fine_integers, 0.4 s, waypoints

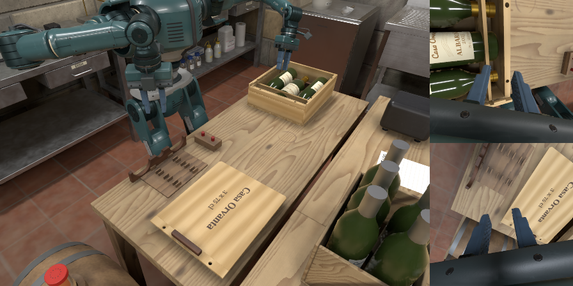R 333 -346 1108, 0 3 -100, 72 69 2, 32. L 364 315 1002, 14 -38 -91, -22 -91 34, 32. Base. Camera 886 -761 1537, -49 60 -63, 77 64 0
33263,-34562,110784,-12322,-28820,-422,3181,36353,31546,100159,27417,-2754,2527,3181,0,0,0

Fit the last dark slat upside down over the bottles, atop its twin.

31589,-33887,107163,-5507,-30885,-587,3181,37875,25054,102378,24521,-4467,4056,3181,1,-4,0
